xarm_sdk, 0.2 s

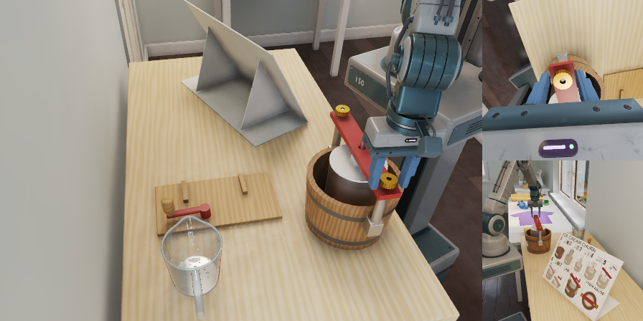R 458 317 226, 1 0 -100, 91 -42 0, 42. Base. Camera 927 646 724, -36 -66 -66, -88 48 0
arm.set_servo_cartesian([458.0, 316.6, 225.9, 179.7, -0.3, 65.4])
arm.set_gripper_position(326)
base.move(0.0, 0.0, 0.0)

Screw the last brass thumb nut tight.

arm.set_servo_cartesian([458.1, 316.7, 225.8, 179.7, -0.3, 93.9])
